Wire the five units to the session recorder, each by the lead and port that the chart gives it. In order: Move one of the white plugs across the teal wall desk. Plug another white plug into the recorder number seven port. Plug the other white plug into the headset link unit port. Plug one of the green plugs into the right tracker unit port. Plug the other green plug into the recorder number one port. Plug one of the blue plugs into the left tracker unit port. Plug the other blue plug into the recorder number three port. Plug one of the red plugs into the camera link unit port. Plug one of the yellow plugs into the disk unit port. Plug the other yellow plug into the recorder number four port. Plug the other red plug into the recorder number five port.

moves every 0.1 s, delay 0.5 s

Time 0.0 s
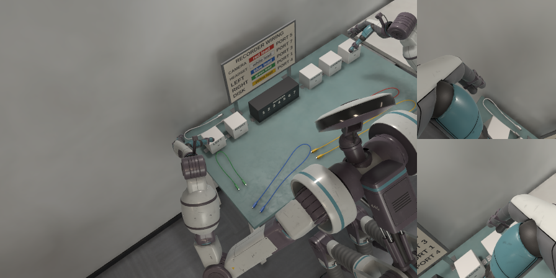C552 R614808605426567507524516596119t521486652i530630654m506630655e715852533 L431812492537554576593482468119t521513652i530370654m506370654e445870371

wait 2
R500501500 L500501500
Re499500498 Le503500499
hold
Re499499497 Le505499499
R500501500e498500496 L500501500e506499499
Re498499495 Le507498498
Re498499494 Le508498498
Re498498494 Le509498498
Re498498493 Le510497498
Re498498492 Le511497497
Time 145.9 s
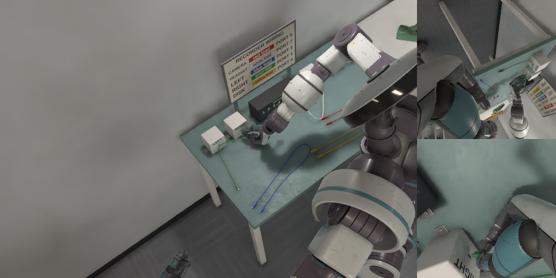C552 R480878540414530541523595480000t524546653i524571654m509556580e601771560 L416835377551459575480409464011t521464653i523420655m509446593e476783279

R498501500
R498501500
R498501500
R498501501
R497501501t502506498i501494498
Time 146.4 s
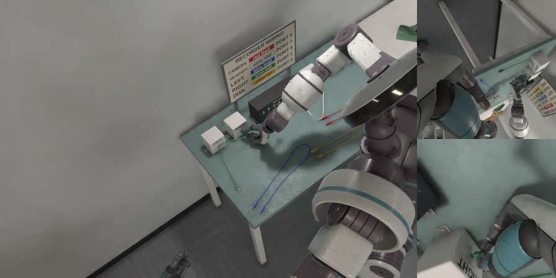C552 R480878541414530541523595479000t524546653i524571654m509556580e601771560 L416835377551459575480409464011t521464653i523420655m509446593e476783279

R497501502t502508498i501493498m500500499
Rt502509498i501492498
Rt502511497i501490497
Rt503511496i502489496
R499501503t503512496i502488496
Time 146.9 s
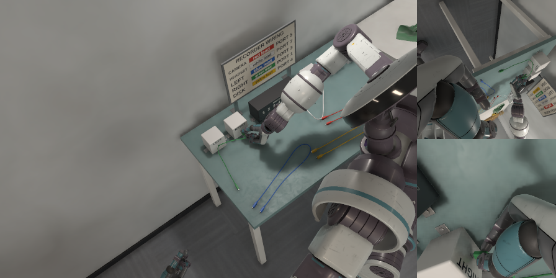C552 R479878541414530541523595479000t524546653i524571654m509556580e601771559 L416835377551459575480409464011t521464653i523420655m509446593e476783279

hold
Rt503514495i502486495
Rt504516495i503484494
R500502503501500499500
R500502503501500498500
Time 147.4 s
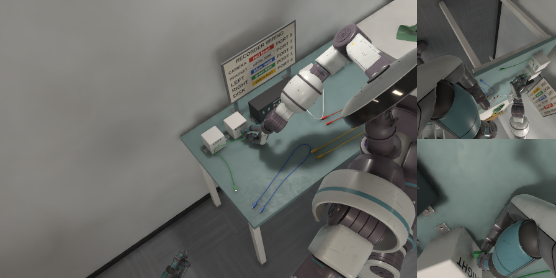C552 R478878541414530541523595479000t524547653i524571654m509556579e600771559 L416835377551459575480409464011t521464653i523420655m509446593e476783279

R498501504501500498500
R498502505500500500500
R499502506499500502500
R500502507497500504500
R500502507497501506500
R500502507498501504500t506516495
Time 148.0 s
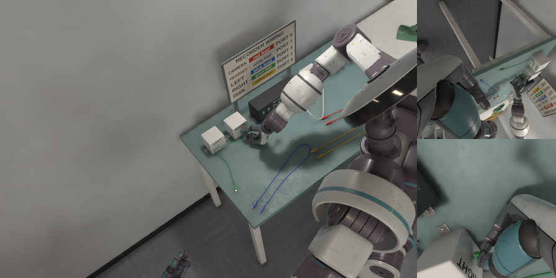C552 R479879541414530541524595480000t524547653i525571654m509556579e600771559 L416835377551459575480409464011t521464653i523420655m509446593e476783279

hold
hold
R498501505500500500500
Rt508515495i502483494
hold
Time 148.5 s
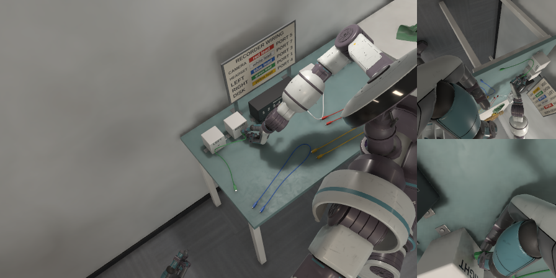C552 R479879542413527540519595477000t522547652i525571654m509556579e603772559 L416835377551459575480409464011t521464653i523420655m509446593e476783279

Rt506512496i502487495
R499501504t502504499i501496499
Rt500499500i501500500
R499501503i501500500
R500501500t500499500i500500499
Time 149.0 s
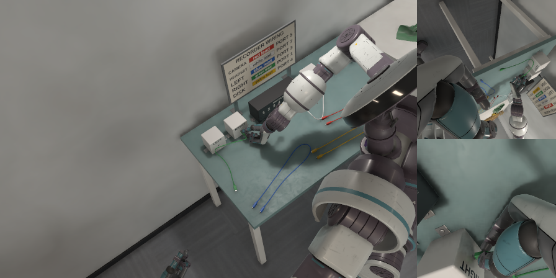C552 R479879542412527540518595476000t522548653i525571654m509556579e604773559 L416835377551459575480409464011t521464653i523420655m509446593e476783279

R502501497501498500500i500501500
R502501496502495499500t500498500i499503500
R502501496502494499500t500497500i499503500
R502500496502493499500
R502500496502493498500t500497500m500501504
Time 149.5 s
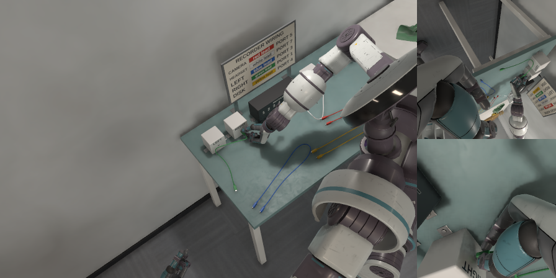C552 R479879543412527540518595476000t522546653i525573655m509556579e604773559 L416835377551459575480409464011t521464653i523420655m509446593e476783279

R501500496502495499500t500497500m500499508
R500501497501497499500m500500505
Rm500500503
Rt500499500m500500503
hold
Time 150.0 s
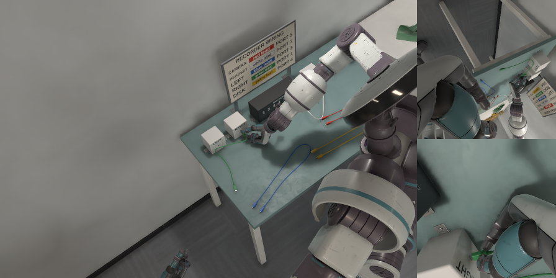C552 R480880540410527533521596480003t522543653i524576654m509556579e604771560 L416835377551459575480409464011t521464653i523420655m509446593e476783279

Rt500501500m499499507
R499503499499500502500t499504500i500497500
R499506498498500503500
R500505499498500503500t500504500i500497500
R500503500498500503500t500504500i500496500
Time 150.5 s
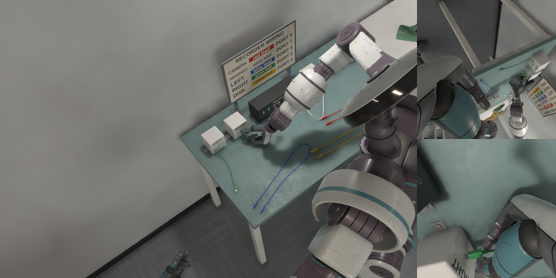C552 R480880539408528529524596483006t522540653i524576654m509556586e604770560 L416835377551459575480409464011t521464653i523420655m509446593e476783279

hold
R499502501499500502500t500503500i501496500
Rt500502499m500501501
Rt501509497i501491497m500501498
R498502501t502515495i502485494m500500496
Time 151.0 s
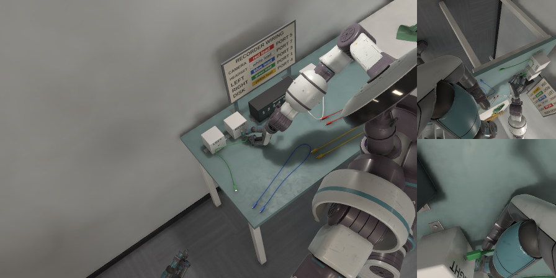C552 R480881539408526528521596481000t521543653i524574655m508554592e605772560 L416835377551459575480409464011t521464653i523420655m509446593e476783279

Rt502516495i503484494m501500496
Rm501500496
Rm500500496
R499500501m500500496
R500499503m500500496
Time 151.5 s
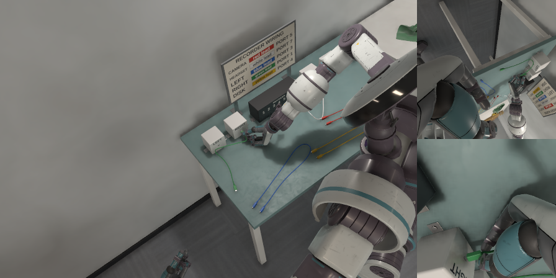C552 R480881539407524528519596479000t521546653i524570655m508553591e606772559 L416835377551459575480409464011t521464653i523420655m509446593e476783279

R500497505
R500496506501500499500m500501497
R499496507
R498497507
R496498508m500501498
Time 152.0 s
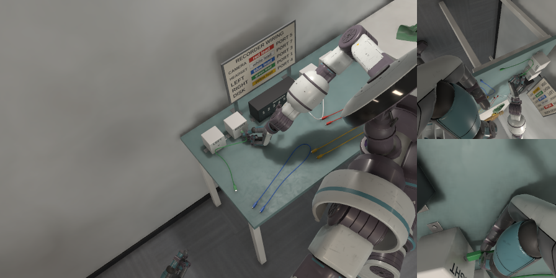C552 R479881539407523528518596479000t520548652i525569654m509554584e606773559 L416835377551459575480409464011t521464653i523420655m509446593e476783279

R495498509
R494498509
hold
hold
hold
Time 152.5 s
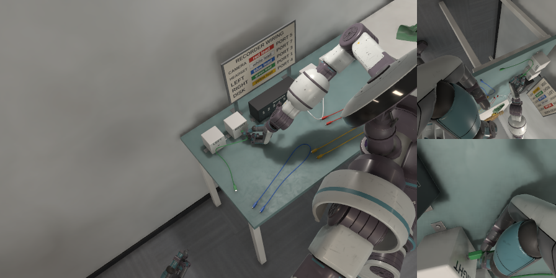C552 R480880540407524528519596480000t519549652i525570655m509555580e607771560 L416835377551459575480409464011t521464653i523420655m509446593e476783279

hold
R495500509499501503500
R496500510497501506500
R497500511497501507500
R497500511497501507500
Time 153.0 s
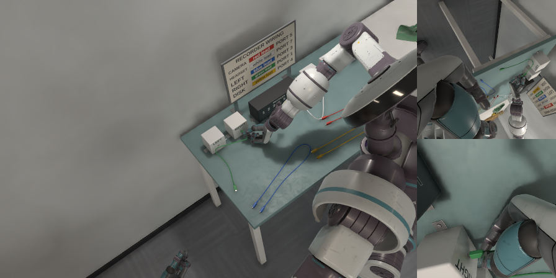C552 R480879540407525527519596479000t518550652i525571655m509555578e607771560 L416835377552459575480409464011t521464653i523420655m509446593e476783279

hold
R496500507500500502500
R496499507
R496499508
hold
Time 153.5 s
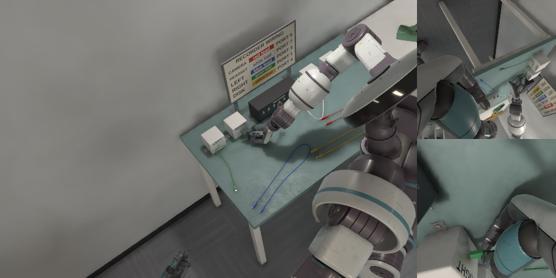C552 R480879540406520527513596475000t518551651i525571655m509556578e610773559 L416835377551459575480409464011t521464653i523420655m509446593e476783279

hold
R497499505
R499499502
R500500501
R501500500
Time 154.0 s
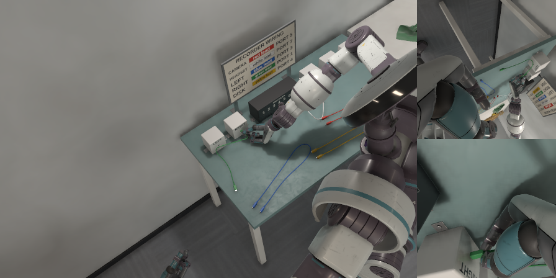C552 R480879541405517526510596473000t518551651i525571655m509556578e613775559 L416835377551459575480409464011t521464653i523420655m509446593e476783279

R501500500
hold
hold
R500499502
hold
